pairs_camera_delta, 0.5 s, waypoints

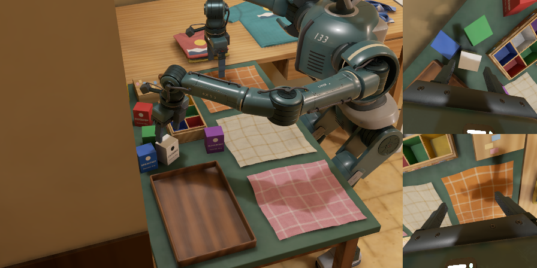R 50 -238 1754, 3 77 63, -29 -60 75, 110. L -101 -6 1516, -13 68 72, 62 -51 59, 66. Base. Camera 1062, -3 -77 -63

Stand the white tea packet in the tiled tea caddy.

L: position x=+1 y=+34 z=+29 rotation rx=-0.3 ry=-0.3 rz=+0.4 | base forward=+0 left=+0 turn_left=+0.0
